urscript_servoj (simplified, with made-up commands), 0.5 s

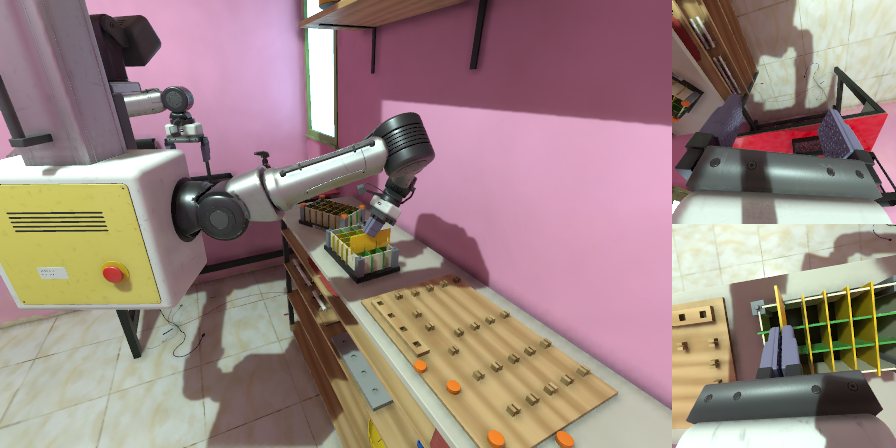R joints -1 111 -30 95 142 -80 47, 306 -559 136, -24 53 -81, 90 43 1, 2. L joints 112 19 -87 99 113 -97 82, 449 12 336, 0 0 -100, 0 100 0, 94. Torso joints 219. Base. Camera -563 -456 557, 91 0 -41, 0 -100 -1
right: servoj([-0.0232, 1.9401, -0.5286, 1.6640, 2.4744, -1.4010, 0.8177])
right: rq_move(249)
left: servoj([1.9629, 0.3320, -1.5108, 1.7292, 1.9695, -1.6914, 1.4329])
left: rq_move(0)
set_torso([0.219])
set_base([0.000, 0.000, 0.0000])

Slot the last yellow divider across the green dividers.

right: servoj([-0.0387, 1.9156, -0.5239, 1.6606, 2.4543, -1.3856, 0.8202])
right: rq_move(255)
